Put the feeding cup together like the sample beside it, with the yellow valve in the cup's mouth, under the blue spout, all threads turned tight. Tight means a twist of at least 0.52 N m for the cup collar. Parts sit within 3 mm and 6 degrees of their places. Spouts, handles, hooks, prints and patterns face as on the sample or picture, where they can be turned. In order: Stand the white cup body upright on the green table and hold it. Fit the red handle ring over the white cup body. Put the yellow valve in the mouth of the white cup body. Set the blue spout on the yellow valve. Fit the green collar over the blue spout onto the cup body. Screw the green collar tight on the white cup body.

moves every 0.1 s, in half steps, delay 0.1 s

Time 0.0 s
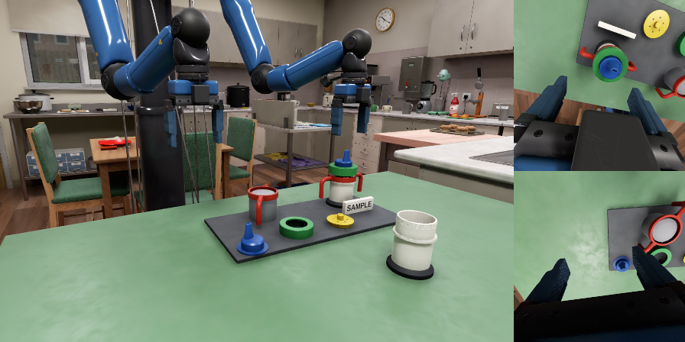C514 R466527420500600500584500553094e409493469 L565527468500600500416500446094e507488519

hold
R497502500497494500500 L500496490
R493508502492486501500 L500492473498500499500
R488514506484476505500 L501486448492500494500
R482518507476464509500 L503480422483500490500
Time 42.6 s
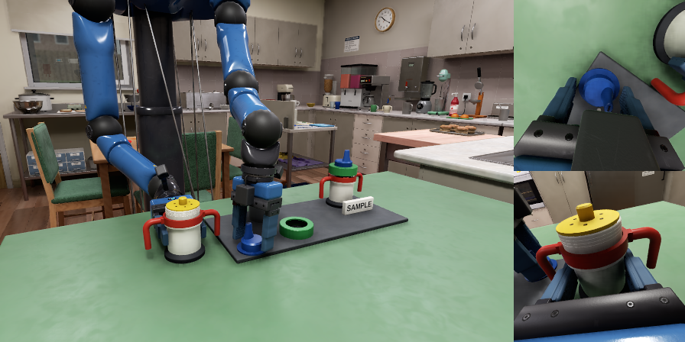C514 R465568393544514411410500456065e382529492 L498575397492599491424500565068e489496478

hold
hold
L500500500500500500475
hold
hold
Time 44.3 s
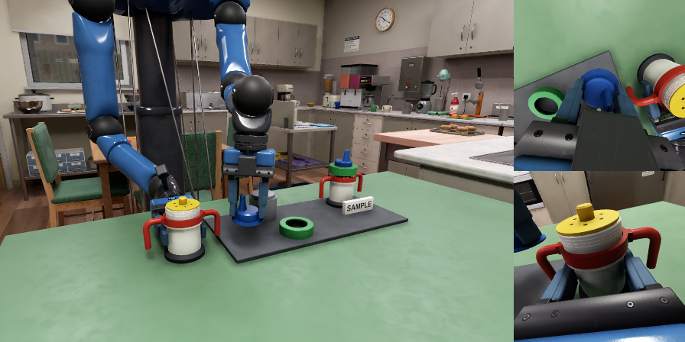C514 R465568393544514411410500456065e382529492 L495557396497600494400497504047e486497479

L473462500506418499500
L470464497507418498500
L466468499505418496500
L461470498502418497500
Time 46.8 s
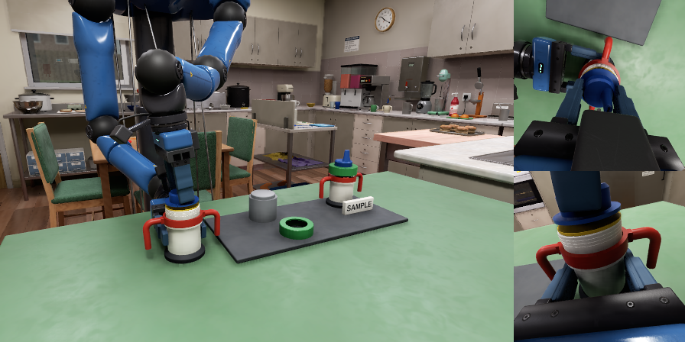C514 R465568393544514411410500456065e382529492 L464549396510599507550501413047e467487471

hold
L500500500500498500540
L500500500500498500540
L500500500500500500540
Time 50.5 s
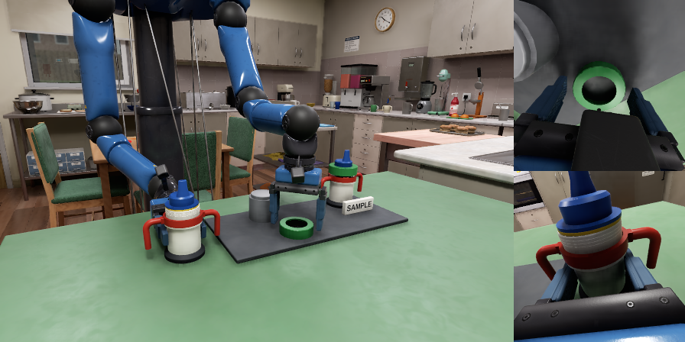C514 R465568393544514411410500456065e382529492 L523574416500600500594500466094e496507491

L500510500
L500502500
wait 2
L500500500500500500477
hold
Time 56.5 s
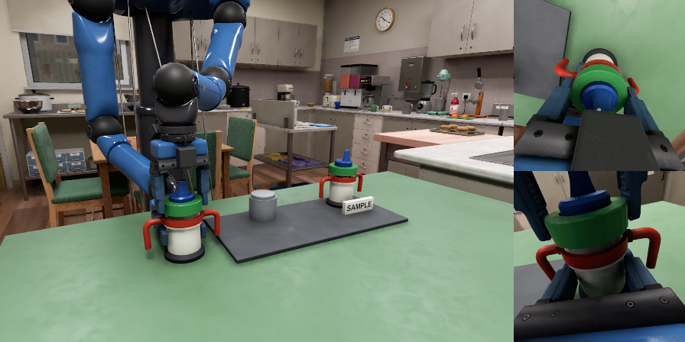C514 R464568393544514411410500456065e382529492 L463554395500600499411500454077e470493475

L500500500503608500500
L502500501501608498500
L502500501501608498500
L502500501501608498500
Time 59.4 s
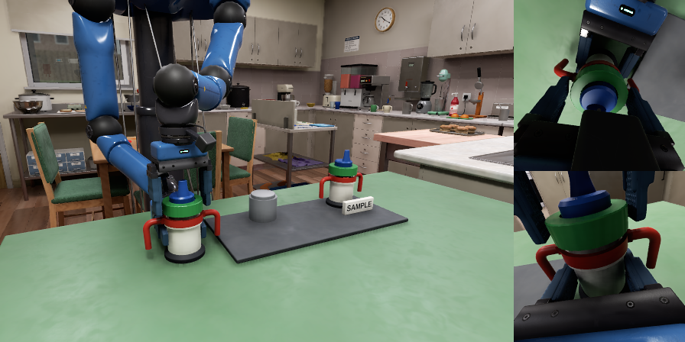C514 R465568393544514411410500456065e382529492 L463555395500600500577500564088e470493475

L500500500500392500500
L500500500500392500500
L500498500500394500500
L500498500500392500500
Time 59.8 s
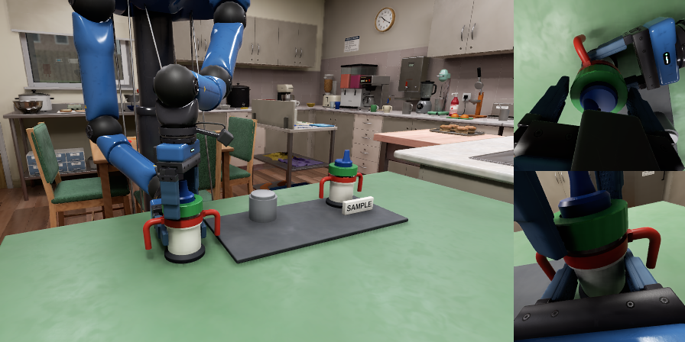C514 R465568393544514411410500456065e382529492 L463555395500600500506500600088e470493475

L499500502501392498500
L499500502501392498500
L500500500500394500500
L500500500500394500500
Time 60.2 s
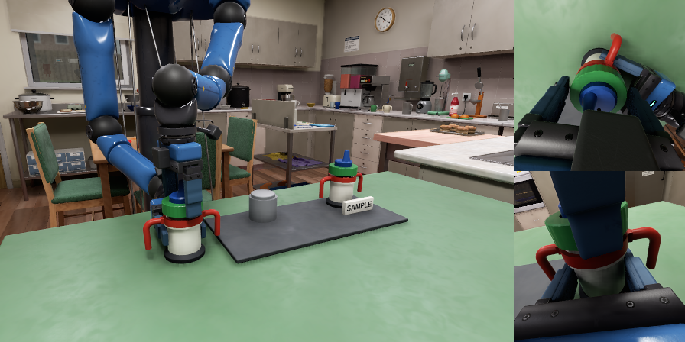C514 R465568393544514411410500456065e382529492 L463555396501600501431500572088e470493475

L500500500500392500500
L500498500498392499500
L500498500498392499500
L500500500500392500500
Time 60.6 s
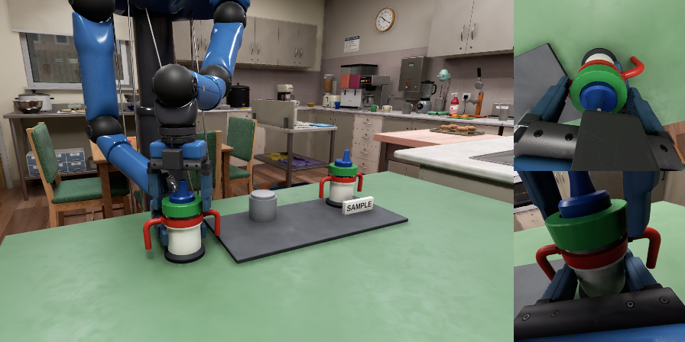C514 R465568393544514411410500456065e382529492 L463555395501600500400501499088e470493475

L500500500500400500500
L500500500500438500500
L500500500
hold
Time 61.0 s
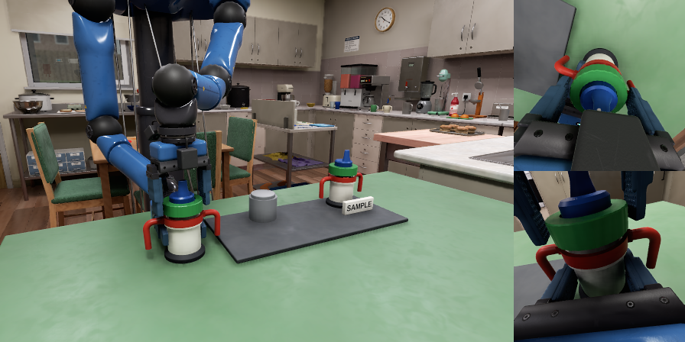C514 R465568393544514411410500456065e382529492 L463555395501600501423501436088e470493475

hold
L500500500500500500483
hold
hold
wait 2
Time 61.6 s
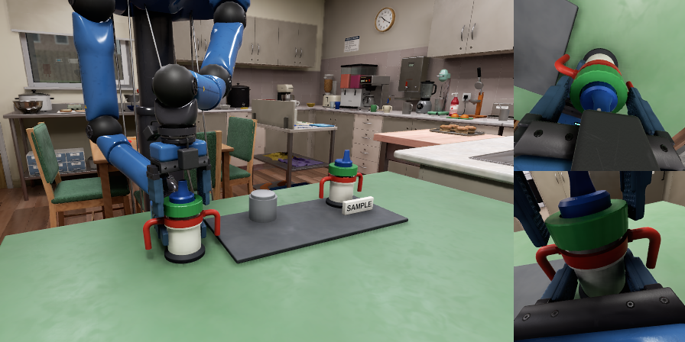C514 R465568393544514411410500456065e382529492 L463555395500600501424501436084e470492475

L500498500
L500498500500508500500
L500498500499546502500
L500498500499586502500
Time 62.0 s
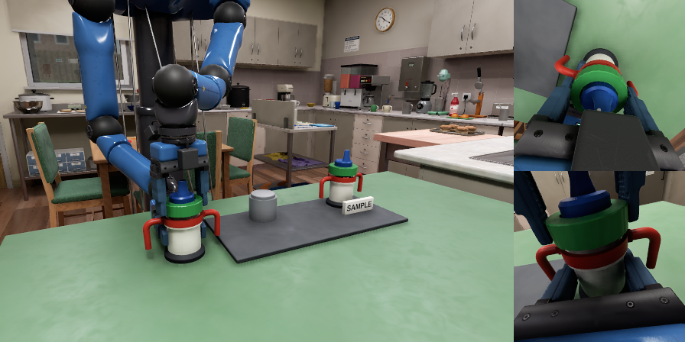C514 R465568393544514411410500456065e382529492 L463555395500600501419501441077e470493475

L500500500500604500500
L500500500500606500500
L500500500500608500500
L500500500502608501500
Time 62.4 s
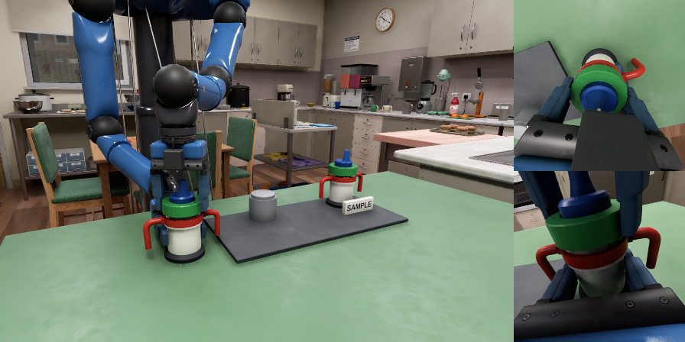C514 R465568393544514411410500456065e382529492 L463555395500600500401500515077e470493475

L500500500502608501500
L499500502502608501500
L499500502502608501500
L500500500503608500500
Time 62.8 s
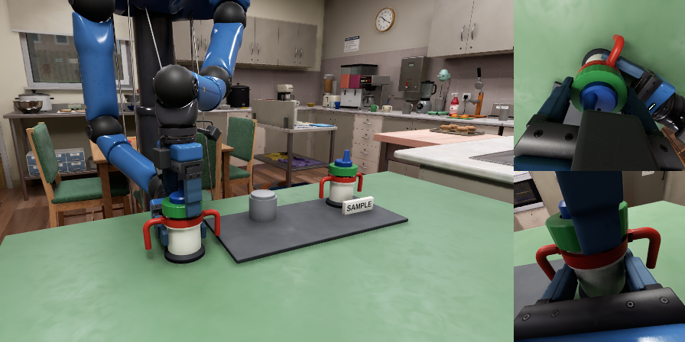C514 R465568393544514411410500456065e382529492 L463555395500600499444501583077e470493475

L500500500503608500500
L500500500503608500500
L502500501503608500500
L502500501503606500500
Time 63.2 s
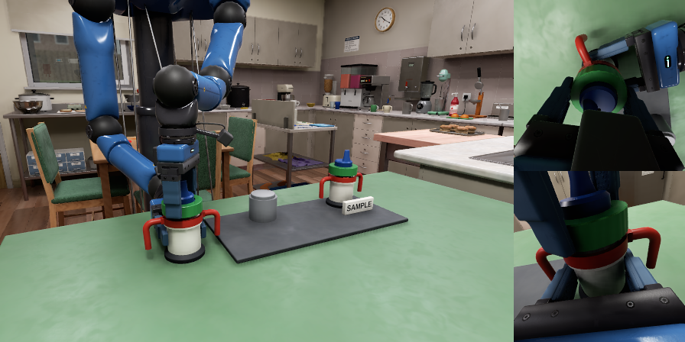C514 R465568393544514411410501456065e382529492 L463555395500600499523500597077e470493475

L502500501501606498500
L500500500501608498500
L500498500501608498500
L500498500501600498500
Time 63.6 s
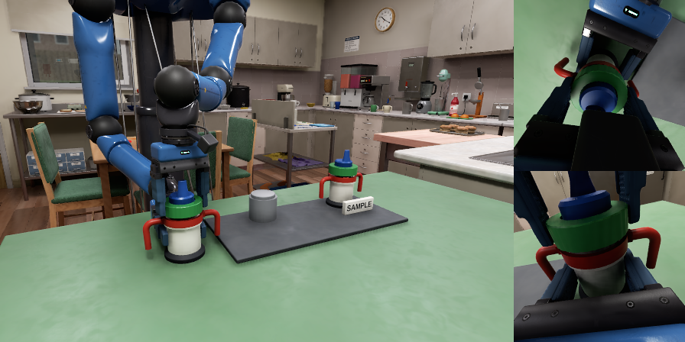C514 R465568393544514411410500456065e382529492 L463555395499600500586501550077e470493475

L500498500501562498500
L500498500501522498500
hold
hold
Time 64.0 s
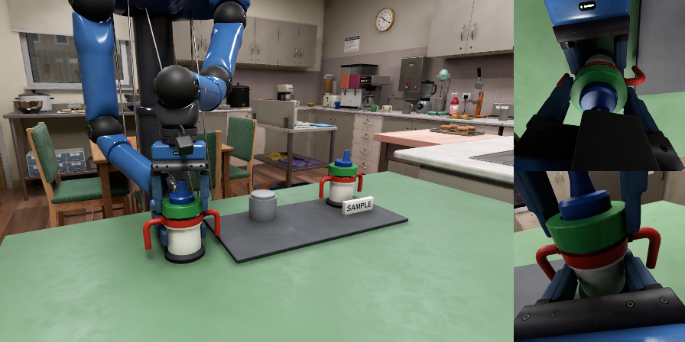C514 R465568393544514411410500456065e382529492 L463555395499600500599501514077e470493475

L500498500501500498512
hold
hold
hold
L502500501501492498500
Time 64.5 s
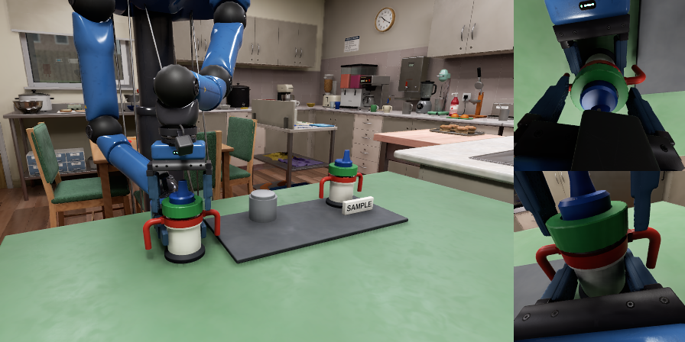C514 R465568393544514411410500456065e382529492 L463555395500600500599500514089e470493475

L502500501501454498500
L500500500500414500500
L499500502498396499500
L499500502500392500500
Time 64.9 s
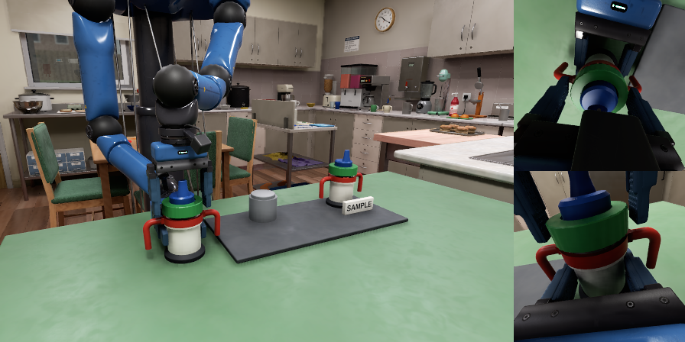C514 R465568393544514411410500456065e382529492 L463555395500600500583500555089e470493475

L500500500500394500500
L501500498500394500500
L500500500500392500500
L500500500500392500500
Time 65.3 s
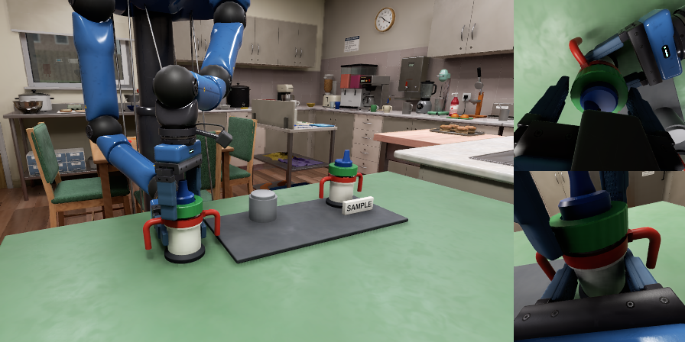C514 R465568393544514411410500456065e382529492 L463555395500600500517500599089e470493475

L500500503500392500500
L500500500500392500500
L500500500500392500500
L500498500500394500500
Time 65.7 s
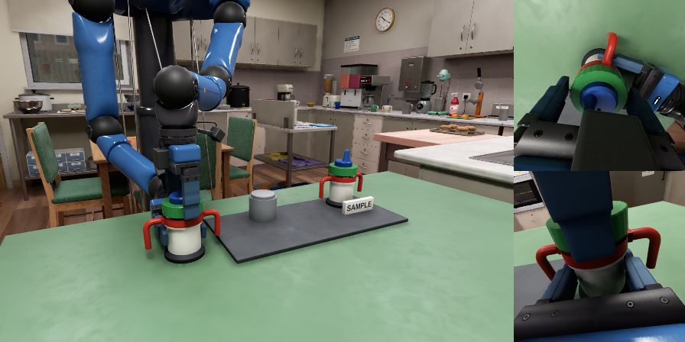C514 R465568393544514411410500456065e382529492 L463555395500600500439500579089e470493475

L500500500500394500500
L500500500500392500500
L500498500500392500500
L500498500500392500500
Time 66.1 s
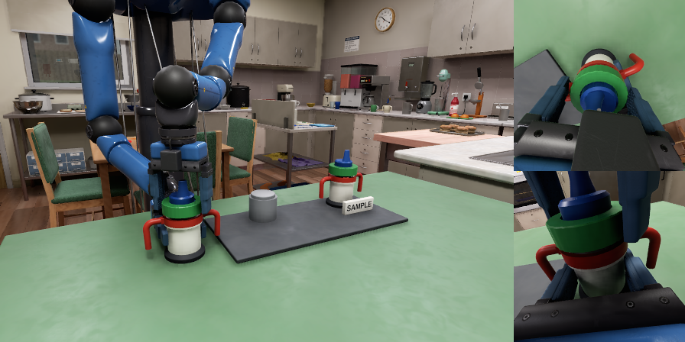C514 R465568393544514411410500456065e382529492 L463555395500600500400500509089e470493475

L500500500500392500500
L499500502500400500500
L500500500500438500500
L500500500
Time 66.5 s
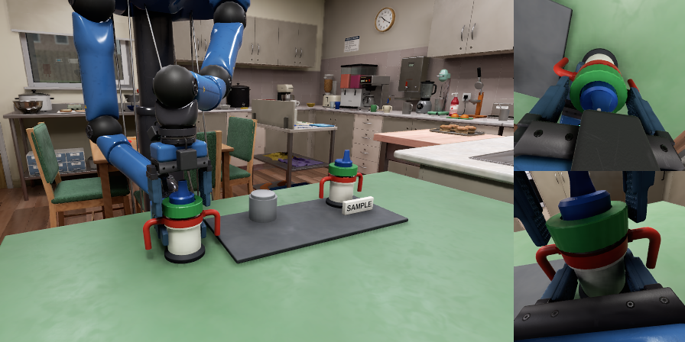C514 R465568393544514411410500456065e382529492 L463555395500600500421500438089e470493475

L500498500500498500500
hold
L502500501500500500483
hold
L500500500
